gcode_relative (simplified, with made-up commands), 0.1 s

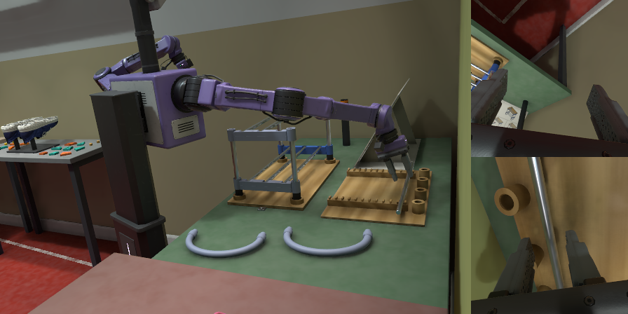R 506 -686 57, 11 -30 -95, -34 88 -32, 38. L 424 276 371, 32 -22 -92, 56 83 0, 94. Base. Camera -713 -1305 543, 62 74 -27, 74 -67 -12

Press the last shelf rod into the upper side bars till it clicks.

T1 G91 G1 X0.8 Y-2.2 Z-8.1
